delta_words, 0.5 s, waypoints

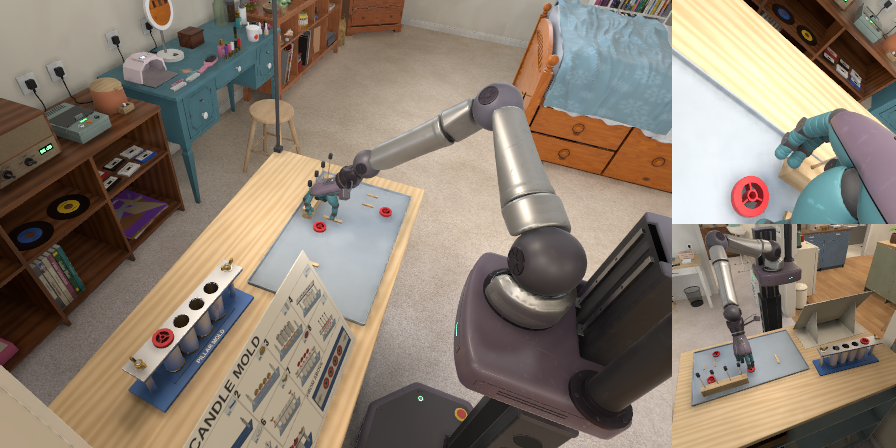R 19 818 885, 0 100 0, -95 0 32, 54, tips 15 12 125, 23 81 125, 6 81 125, -10 40 66, -21 39 60. Base. Camera 891, 5 70 72, 100 -8 0

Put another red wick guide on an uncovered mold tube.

R left 2 down 51 away 1 tipaway 0 open 1t500500500i500499500m500499500r500500500l500500500 B500500500
